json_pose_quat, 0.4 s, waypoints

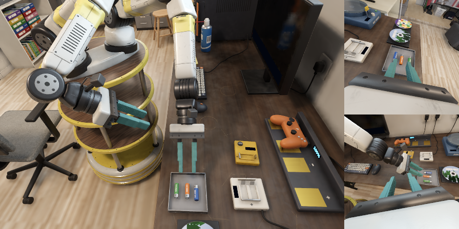R 660 -128 225, 33 68 -66, 90 -44 0, 40. L 799 -83 64, 54 -54 -64, -70 -71 0, 30. Camera 1066 -326 648, -58 44 -68, 66 75 -7
{"right": {"position": [0.660, -0.128, 0.225], "rotation": [0.218, -0.771, -0.484, -0.352], "gripper": 0.040}, "left": {"position": [0.799, -0.083, 0.064], "rotation": [0.160, 0.839, -0.344, 0.390], "gripper": 0.030}}

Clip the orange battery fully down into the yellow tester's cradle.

{"left": {"position": [0.809, -0.094, 0.050], "gripper": 0.018}}
